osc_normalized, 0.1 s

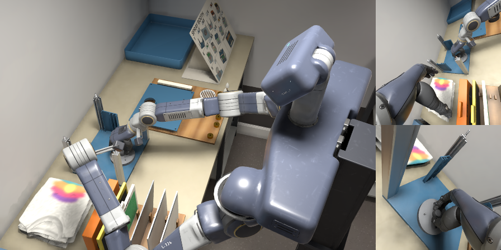R 675 -68 841, 3 0 -100, 88 47 3, 16, tips 15 29 124, 24 59 126, 7 62 126, -10 42 56, -22 42 51. L 571 189 1082, 0 0 -100, -77 63 0, 96, tips 15 12 123, 21 -106 124, 4 -106 125, -13 -107 122, -28 -104 102. Base. Camera -48 700 2055, 34 -61 -72, -88 -48 0

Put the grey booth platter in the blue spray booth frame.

[0.000, 0.000, 0.000, 0.000, 0.000, 0.000, 0.39, -0.001, -0.023, 0.000, 0.005, 0.050, -0.001, 0.000, 0.037, -0.001, 0.001, -0.007, 0.014, 0.000, 0.000, 0.000, 0.000, 0.000, 0.000, 0.000, 0.000, 0.000, -1.00, 0.000, 0.000, 0.000, 0.000, 0.000, 0.000, 0.000, 0.000, 0.000, 0.000, 0.000, 0.000, 0.000, 0.000, 0.000, 0.000, 0.000, 0.000]
